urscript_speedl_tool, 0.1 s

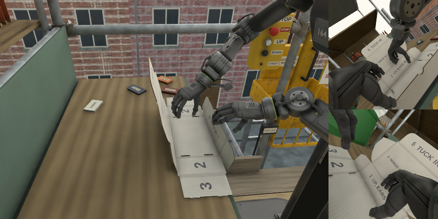R 79 459 662, -20 97 -12, -84 -23 -50, 56, tips 14 1 104, 18 69 106, 3 69 105, -10 67 102, -23 71 92. L 192 425 563, -46 88 12, 87 47 -15, 62, tips 13 -2 105, 18 -77 105, 3 -77 105, -10 -78 102, -23 -77 91. Base. Camera 559, 1 56 83, 100 -1 0

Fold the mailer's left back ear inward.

speedl(in_tool([0.052, -0.190, -0.045, 0.49, -0.04, 0.11]), a=5) # right
rq_move(95) # right
set_thumb([0.000, 0.017, -0.001]) # right
set_index([0.000, 0.000, 0.000]) # right
set_middle([0.000, 0.000, 0.000]) # right
set_ring([0.000, 0.000, 0.000]) # right
set_little([-0.002, 0.010, 0.002]) # right
speedl(in_tool([-0.158, -0.007, 0.020, -0.88, 0.43, 0.28]), a=5) # left
rq_move(56) # left
set_thumb([0.000, 0.000, 0.000]) # left
set_index([0.000, 0.000, 0.000]) # left
set_middle([0.000, 0.000, 0.000]) # left
set_ring([0.000, 0.000, 0.000]) # left
set_little([0.000, 0.000, 0.000]) # left
set_base([0.000, 0.000, 0.00])
